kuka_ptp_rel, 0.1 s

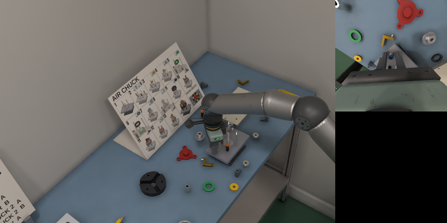R joints -20 45 -1 74 3 62 -51, 626 218 70, -3 2 -100, 94 -35 -4, 23. Torso joints 494. Base. Camera -197 790 1256, 64 -31 -70, -51 -85 -9

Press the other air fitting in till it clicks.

PTP_REL {A1 0.01, A2 -0.29, A3 0.02, A4 -0.30, A5 -0.04, A6 0.60, A7 0.04}
